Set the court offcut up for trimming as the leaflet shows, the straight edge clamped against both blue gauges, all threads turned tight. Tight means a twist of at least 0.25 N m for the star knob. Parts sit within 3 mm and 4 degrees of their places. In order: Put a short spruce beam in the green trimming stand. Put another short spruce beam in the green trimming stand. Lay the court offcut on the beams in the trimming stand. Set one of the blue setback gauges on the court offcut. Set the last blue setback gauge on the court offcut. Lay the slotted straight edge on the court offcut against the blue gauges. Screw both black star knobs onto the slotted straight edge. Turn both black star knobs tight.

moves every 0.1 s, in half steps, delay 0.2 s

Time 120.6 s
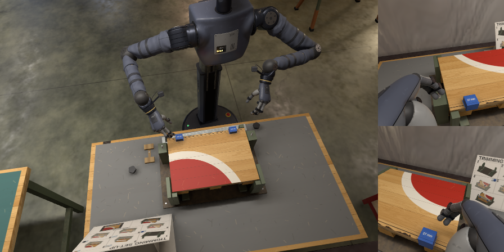C559 R460768408549587507516499401064t515507624i524586625m506586625r490540564l478540558e406727504 L564761431450585485473501596064t515493625i524414625m506414625r490460566l479461559e652736500

R507554556500498510500e543526561 L429584514504504489500
R509556545500498508500l500499501e530510547 L433590510504506489500
R504572540498500511500 L438592504504506487500
R497590535498500513500 L441594502504504487500e438542488
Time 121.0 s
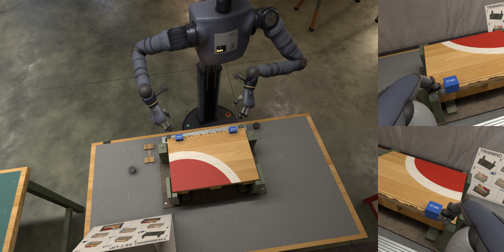C559 R460779420541591507516500401064t515507624i524586625m506586625r490540566l479539559e416734518 L549779434457590489477500597064t515493625i524414625m506414625r490460566l479461560e637750496

R489600518498500513500 L445596501504504489500e443536489
R482604500498500511500 L450598496502506489500e445532489
R474598483500500508500 L457594490502506489500e447526490
R472586473500500508500 L463584489504504489500e451520490
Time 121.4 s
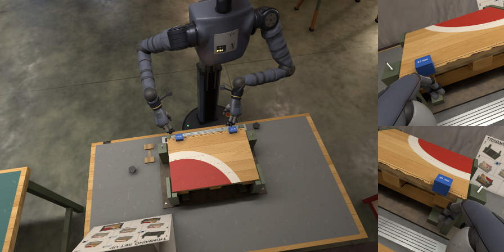C559 R457800425533594505516500401064t515507624i524586625m506586625r490540566l478539559e421738522 L537800435465593493481500598064t515493625i524414625m506414625r490460566l479461560e624759493

R478562474499500506500 L474564493502502491500e462514491
R485538478499500504500 L483542497501502496500
R493518487m500502499 L493520497
Rm500503499
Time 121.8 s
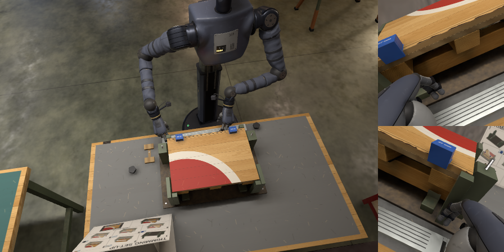C559 R452815420529596505516500401063t515507624i524586625m506584625r490540566l478539559e422743515 L531815433471595496483499599064t515493625i524414625m506414625r490460566l479461560e616762491

Rm500504500
Rm501505500
R502502500m501505500 L500502498
R504516497m501506500 L500518498500500498500
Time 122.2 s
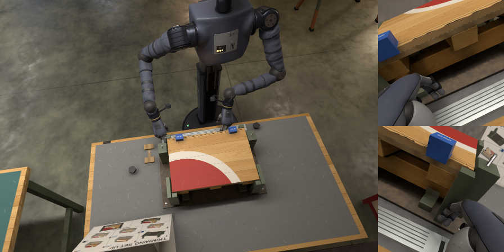C559 R452816419529596505516500401063t515507624i524586625m506584625r490540566l478539559e422744515 L531816433471595496484499599064t515493625i524414625m506414625r490460566l479461560e615763491

R506532499m501506501 L502534498
R508538498 L500540498
R510540498500498498500t500506500i500495500m501498501 L499540496t500497500i500504500m500504500
R510536498t500513500i500488500m501489500 L500536498t500489500i500512500m500512500
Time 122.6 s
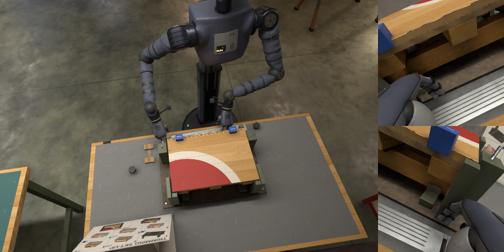C559 R451822419528596504516500401064t515507624i524586625m505586625r490540566l478539559e424746513 L530822433472596496484500599064t515493625i524414625m506414625r490460566l479461560e614764492

R510528500t500513500i500488500m501488500 L500528500i500512500m500512500e492504500
R506516501t500511500i500489500m501489500 L500516500t500489500i500511500m500511500e497502496
Rt501507500i500498500m501498499r500500499l501500499 Lt500501500i500501500m500501500e498500498
Rt502521496i499493499m500494497r500500497l501501498 Lt501488498i499505499m500505498r500500498l500500499
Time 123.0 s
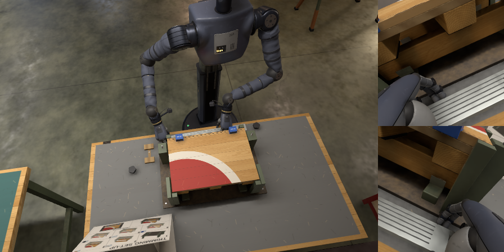C559 R453828419529596504516499401046t515515624i524576625m506576626r490540566l478539559e425748512 L530828432471596495484500599047t515485625i524424626m506424626r490460566l479461560e612764492

Rt503534491i498488497m500488495l501501497 Lt502474494i498511498m500510496r500500497l501500497
Rt503534491i498486497m500487496r500500497 Lt503465490i498516496m499515494
Rt503535490i498482496m500483495r500500497l501500498 Lt502467491m499515495r500500497
Rr500500497l500500498 Lt502466490i498519496m499518495r500500497l500500497
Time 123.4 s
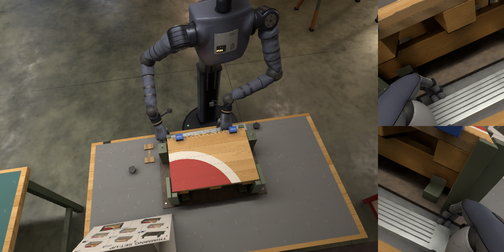C559 R453828419529596504517499401044t515518624i523577625m506577625r490540563l479540557e425748511 L530828433471596495484500599044t515483624i523424625m506424625r491460564l479461557e612764493

Rr500500497l500500498
Rr500500497l500500498 Lt503466490r499500497
Li499519496r499500497l501499498
R502498500r500501497l500501498 L502498500
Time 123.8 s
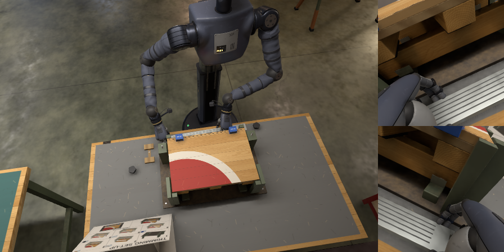C559 R453828419529596504517499401044t515517624i523576625m506576625r490540560l479540554e425748511 L530828432471596495484500599044t515483624i523424625m506424625r490460561l479461554e612764493

R502482500 L502480500r500499497l500499498
R504460499 L502460500
R505438505r500501499l500501498 L505440505t502467491i498518496l500499499
R511428516 L509428514e524490497
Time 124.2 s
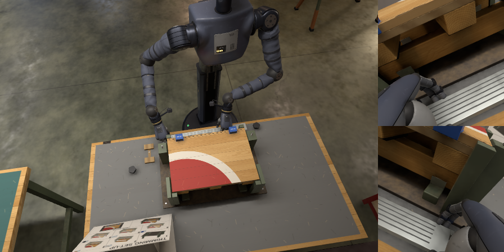C559 R453824419529595505516500401044t515517624i523576625m506576625r490541557l478541552e424746513 L530824432471596496483500599044t515483624i524425625m506425625r490459557l479460552e613764493

R518422529 L518422529t502468491i498517496m500516495r500499499l500499499e533486501
R524418540500500500500r499501499 L524420538t503469491e538486509
R522414538500502500500 L521416534500502500500r500499499e532486506
R516410529500502500500 L515410523t503469492r500498499e522488496
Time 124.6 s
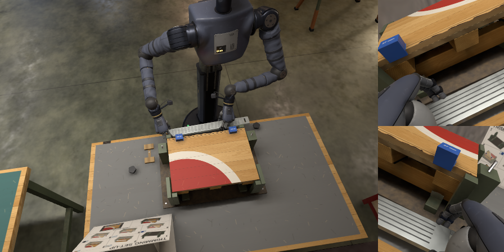C559 R456808425529596505516500401044t515517624i523576625m506576625r490542556l478541551e423740522 L534808438471596495483500599044t515484624i523425625m506425625r490458556l478459551e620761494

R504410507 L505410503500502500500e506490478
R493414487e496496499 L495414485e491492463
R489428476e504516489 L488426472e483492457
R488442470500502500500 L487440466500502500500e479492455
